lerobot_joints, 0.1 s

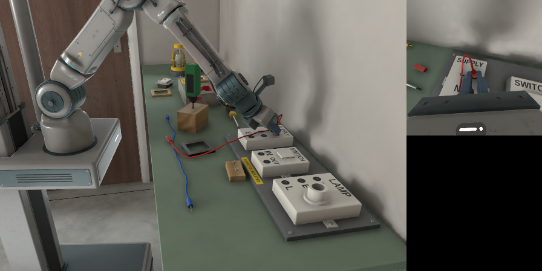R joints 5 35 -11 103 87 35 -114, 696 -44 66, 63 35 -69, 48 -88 0, 10. Torso joints 466. Base. Camera 463 -960 482, 2 90 -43, 100 -2 -1
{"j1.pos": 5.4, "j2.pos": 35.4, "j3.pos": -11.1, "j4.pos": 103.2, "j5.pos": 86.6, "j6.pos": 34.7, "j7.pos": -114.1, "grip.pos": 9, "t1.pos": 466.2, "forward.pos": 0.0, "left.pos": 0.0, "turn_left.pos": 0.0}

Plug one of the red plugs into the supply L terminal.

{"j1.pos": 5.4, "j2.pos": 35.4, "j3.pos": -11.1, "j4.pos": 103.2, "j5.pos": 86.6, "j6.pos": 34.7, "j7.pos": -114.1, "grip.pos": 19, "t1.pos": 466.2, "forward.pos": 0.0, "left.pos": 0.0, "turn_left.pos": 0.0}
